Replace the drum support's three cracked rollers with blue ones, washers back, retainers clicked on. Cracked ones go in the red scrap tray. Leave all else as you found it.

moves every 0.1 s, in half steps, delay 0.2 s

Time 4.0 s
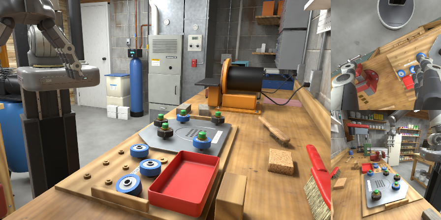C515 R425517382500600500579500561152t500408676i530590678m500590678r470590678e397404467

hold
Ri500503499r500503499
Ri500513494r500513494
Ri500520490r500521490
Ri500528482r500528482
Ri500522485r500521485
Ri500515489r500512490
Ri500508494
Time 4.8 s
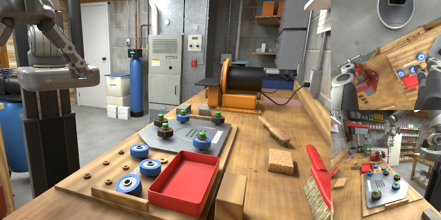C515 R425517382500600500579500561152t500407676i530617663m500590678r470615665e398404467

Rr500508494
Rt500501500m500499500r500507494
R506496505500506500500t500509500m500491500
R516492512500518500500t500512500m500488500
R528494523500532500500t500511500m500489500
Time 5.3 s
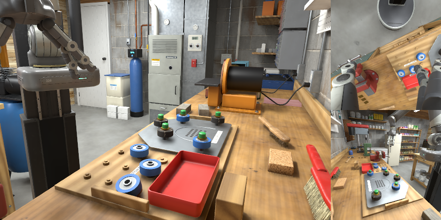C515 R426517383500600500581500559152t500409676i530624658m500588679r470624658e397404467

R539498532500546500500t500509499m500490499
R547500538500554500500t500508499m500489499
R548504539500558500500t500507500m500489500
R548506539500558500500t500507500m500488500
R548508539500556500500t500507500m500488500
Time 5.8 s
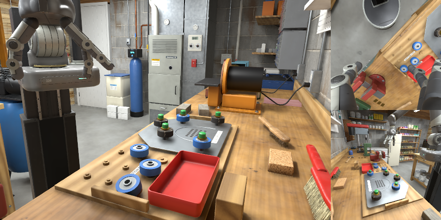C515 R437516392500600500598500518121t500425676i530624658m500569678r470625657e398403471

R548510539501556498500t500507500m500488500
R548510539501558498500t500508500m500488500
R548510539500558500500t500508500m500488500
R548510539500556500500t500509500m500488500
R548512539501556498500t500510500m500488500
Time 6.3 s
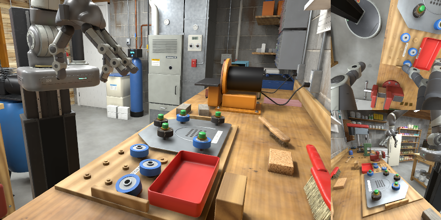C515 R450519403499600500593500463094t500434676i530624658m500552678r470625657e401403474

R547512538501558498500t500510500m500490500
R547512538500558500500t500510500m500495500
R548514539498556499500t500509500m500496500
R550514540498556499500t500511500
R548514539501558498500t500511500
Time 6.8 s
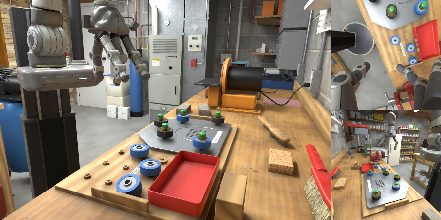C515 R464523413500600500559500419069t500447676i530624658m500539678r470625657e406404476

R549516537501558498500t500507500
R549518537500558500500t500507498i500499501m500486497r500498502
R548518539500556500500t500504500i500501499m500499500r500499500
R547518541500556500500t500507499i500500499m500492499r500499501
R548520539500558497500t500502500i500501499m500507501r500502498
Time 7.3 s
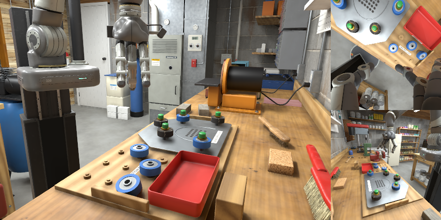C515 R478527424499600500507500400050t500458676i530623658m500531677r470624658e413406477

R548522539500558497500t500501500i500503498
R548524539500556500500i500503497r500503497
R547528538500556500500i500503497e543516520
R546532535498554499500r500503497
R540532533498546499500
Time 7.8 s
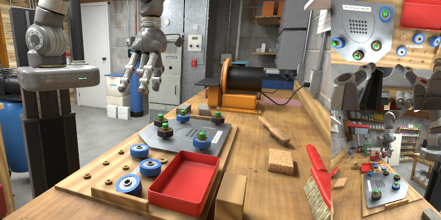C515 R491534435499600500453500412053t500460676i530624657m500537678r470622659e424410481

R528530523501534498500
R516526512501520498500
R506518505500510500500
R503510502
R502504501
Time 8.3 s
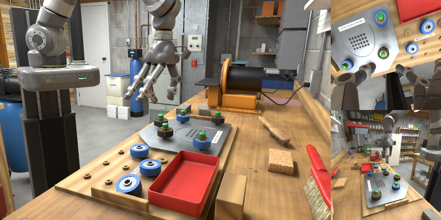C515 R498542441499600500430500429054t500460676i530625657m500537678r470622659e432414483

R500502500500500497500
hold
R499500502500500500500
Rr500502498
R502512501t500509500m500491500
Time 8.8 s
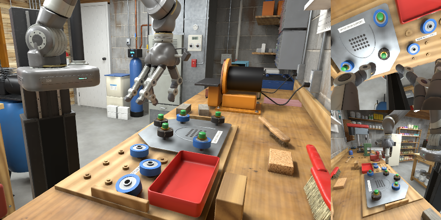C515 R499542441500600500429500429054t500460676i530625657m500537678r470622659e432414483

R504530501t500504499i500499501m500494499
R509546502t500514497i500494505m500479495r500499500
R509556504t500504500i500501500m500496500r500503497
R506550502t500503501i500501499m500498502r500504496
R503534500t500502501i500502498m500498501r500506495
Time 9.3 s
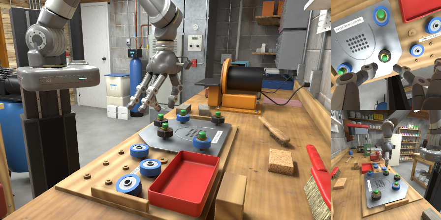C515 R500552442500600500429500429030t500470674i530622660m500523675r470618663e438418482

R500518500t500513496i500495504m500479493r500502498
R499510502t500503500i500501500m500495499r500504496
Rt500498501m500507502r500503497
R500502500
hold
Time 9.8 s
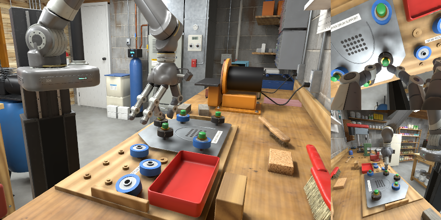C515 R501558442500600500429500429020t500475674i530623658m500518676r470623659e441420481

hold
R500502500
R500514500
R500526500
R500530500
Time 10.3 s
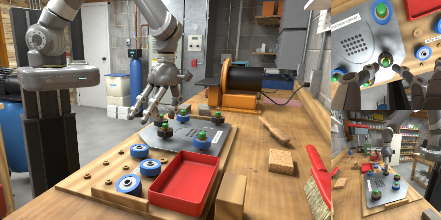C515 R501559442500600500429500429034t500470676i530625657m500527678r470624657e442421481

R498526499t500504500m500496500
R498516499t500505500m500495500
hold
R500502500t500505500m500495500
Rt500505500m500495500
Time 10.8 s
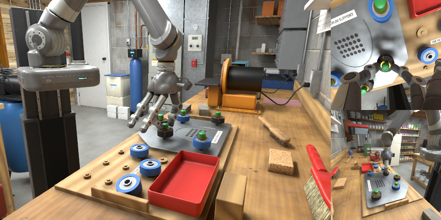C515 R501565442500600500429500429026t500474676i530625657m500523678r470624657e445423480

Rt500505500m500495500
Rt500502500m500495500
Rt500505498m500492497
Rt500517493i500495505m500475488r500495505
R500496500t500527487i500493506m500460477r500493506
R500494500t500531484i500493506m500456473r500493506
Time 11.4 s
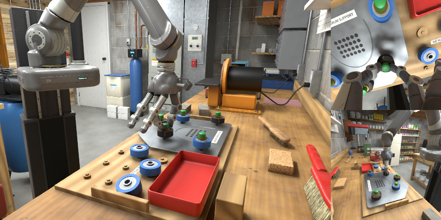C515 R501565442500600500429500429016t500478676i530624658m500518678r470624658e445423480

R500490500i500492506r500492506
R498488499t500530485i500492506r500492506
Ri500492506r500492506
Ri500492505r500492505
Ri500492505r500492505
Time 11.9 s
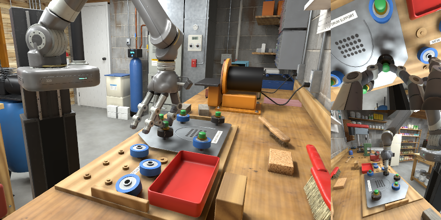C515 R501563442500600500429500429013t500481674i530612667m500517677r470612667e444423480

hold
R499500502t500528486i500493504r500493504
hold
R500502500t500515494i500498501m500476489r500498501
R500508500t500500501i500504498m500499500r500504498
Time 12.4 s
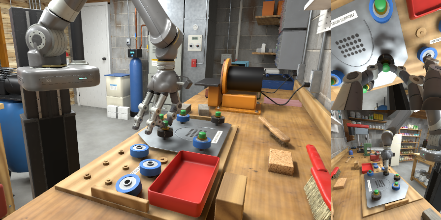C515 R501564442500600500429500429013t500481674i530602673m500517677r470602673e444423480

R500508500t500498500m500501500
R500504500500498500500t500497500m500502500r500503498
R498500499500496500500t500497499i500501499m500502499
Rt500493500i500505496m500507500r500506496
Rt500492500i500512492m500507500r500513491
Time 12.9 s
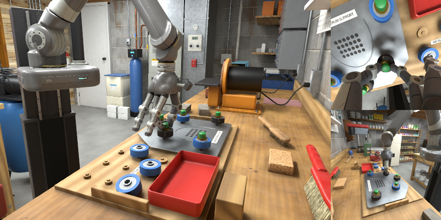C515 R501565442500600500431500428020t500477675i530605671m500520678r470605672e445423480

Rt500494501i500515489r500515489
R500490500500502500500t500497501i500513490r500513490
R500474500500504500500r500509493
R499468502i500508493
R499472502i500509492r500503498
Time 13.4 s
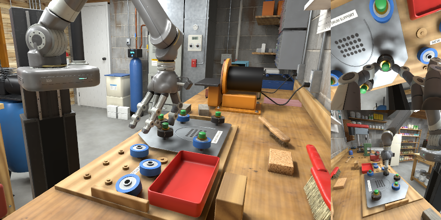C515 R501562442500600500430500429034t500470676i530618663m500527678r470622659e444422481

R499476512i500505496
R496472532i500504496
R490474560i500501498
R487484588i500501499r500502498
R486496595r500502498
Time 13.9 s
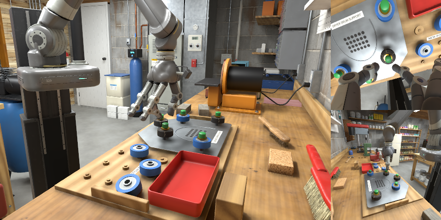C515 R500555449500600500429500429034t500470676i530624658m500527678r470623658e438417485

R488506586
R490512563
R492514537
R497514518
R500512507
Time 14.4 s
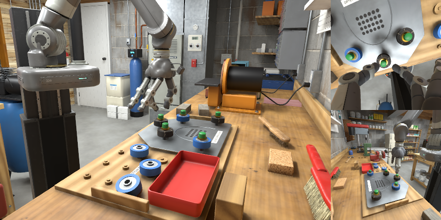C515 R497556469500600500429500429034t500470676i530625657m500527678r470623659e434414494

R500506503
R499502502
hold
hold
hold
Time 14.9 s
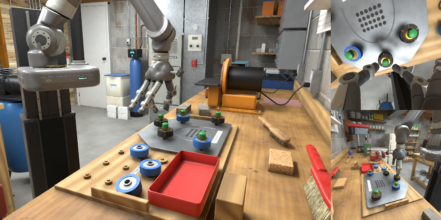C515 R496558470500600500429500429034t500470676i530625657m500527678r470623659e435415494

R500514500
R500528500
R500532500
R500526500t500504500m500497500r500502498
R498514499t500505500m500496500
R498506499t500505500
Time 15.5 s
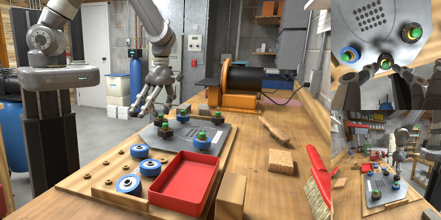C515 R497563470500600500430500429034t500470676i530625657m500527678r470623659e439418494

Rt500505500m500496500
Rt500505500m500496500
Rt500505500m500496500
Rt500501500m500496500
Rt500499500m500496501
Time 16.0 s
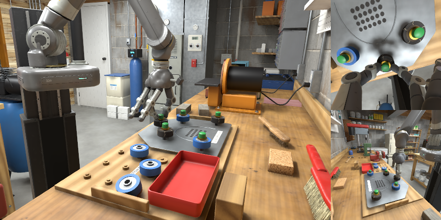C515 R496565470500600500429500429022t500477676i530625657m500522678r470622660e440418494

Rm500496501
R500496500t500508498i500499501m500492497r500502498
R500494500t500520492i500495504m500475488r500499501
R500494500t500531485i500493506m500461476r500496504
R500492500t500532484i500493506m500457473r500493506
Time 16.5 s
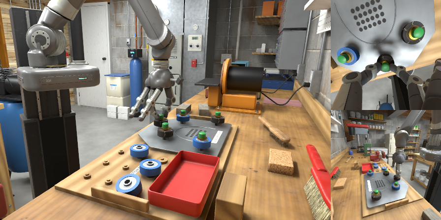C515 R496564470500600500429500429017t500478676i530624658m500518678r470621660e439418494

Rt500532484i500492506m500456473r500491507
Ri500492506r500492506
Ri500492506r500493505
Ri500492505
Ri500492505r500497502
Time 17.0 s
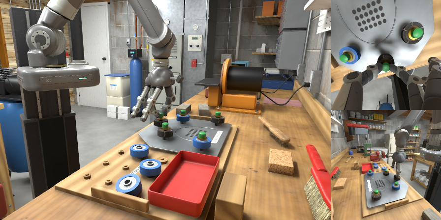C515 R497563470500600500430500429014t500480675i530612667m500517677r470611668e439417494

hold
Ri500493504r500498501
hold
R497500500r500498501
Ri500497502r500497502
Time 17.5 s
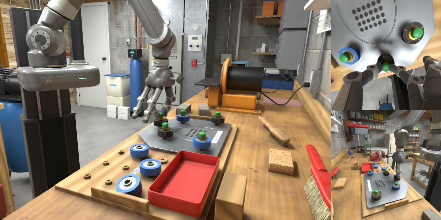C515 R497563470500600500429500429014t500480675i530602673m500517677r470607671e439418494

R498500499i500497501r500496502
hold
R498504499t500516494i500500499m500476489r500499500
R498508499t500501500i500502499m500499500r500503498
R498508499t500498500m500501500
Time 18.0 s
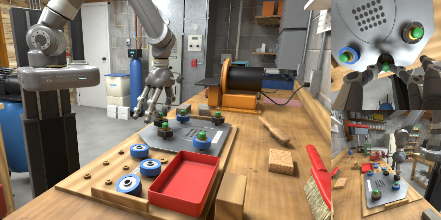C515 R496564470500600500429500429014t500480675i530598675m500517677r470602673e439418494

R498504499500498500500t500497500m500502500
R498500499500496500500t500497500m500503500
Rt500493500i500507496m500508500r500506496
Rt500492500i500515491r500512492
Rt500494500i500516490r500515489
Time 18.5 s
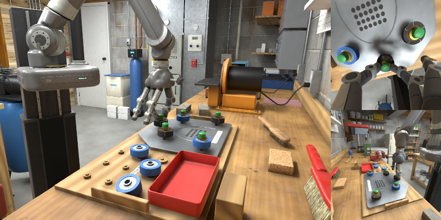C515 R496565470500600500431500428024t500475676i530601674m500522678r470606671e439418493

R500490500500502500500t500498500i500516489r500513490
R500474500500504500500i500512491r500509493
R500468500i500508493
R499474502i500504496r500503498
R510478503i500503497
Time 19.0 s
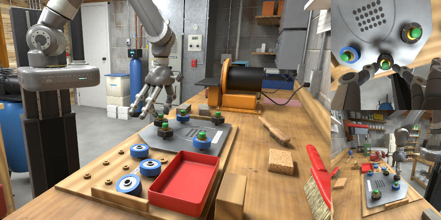C515 R496560470500600500429500429034t500470676i530622660m500527678r470624658e436416494

R529478504i500505496
R556478509
R581484516r500502498
R596490519i500501499
R598494519
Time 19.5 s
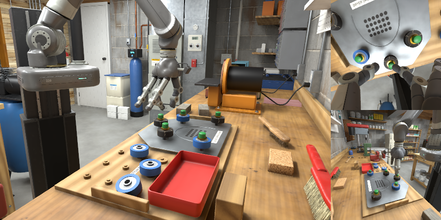C515 R508554472500600500429500429034t500470676i530625657m500527678r470623659e439418496

R598496519
R598498519r500503497
R598502519
R597506518
R589510515
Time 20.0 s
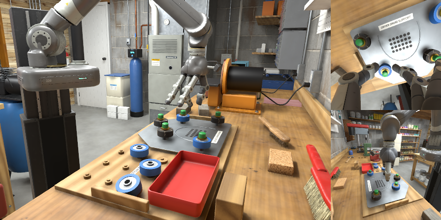C515 R536553478499600500429499429034t500470676i530625657m500527678r470623659e455432498

R576512512
R556512509
R534510508
R518508503
R507508500
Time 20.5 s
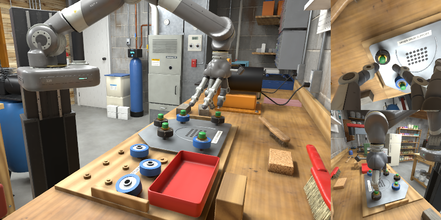C515 R554557482499600500429499429034t500470676i530625657m500527678r470622659e466447499

R503504500
R500502500
hold
hold
R500514500
R502528501
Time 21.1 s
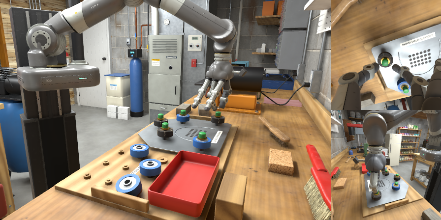C515 R555558482500600500429500429034t500470676i530625657m500527678r470622659e467448498

R500532500
R500526500t500504500m500496500r500502498
R498514499t500505500m500495500
R500506500
Rt500505500m500495500r500503497
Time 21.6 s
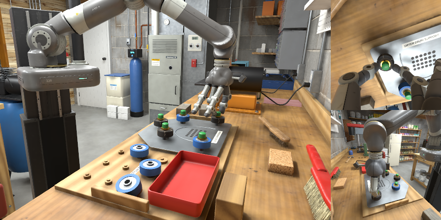C515 R556564482500600500429500429031t500471676i530625657m500526678r470622660e469452498

Rt500505500m500495500
Rm500495500
Rt500505500m500495500
Rt500501500m500499500
R498498499t500511496i500497502m500482493r500502498
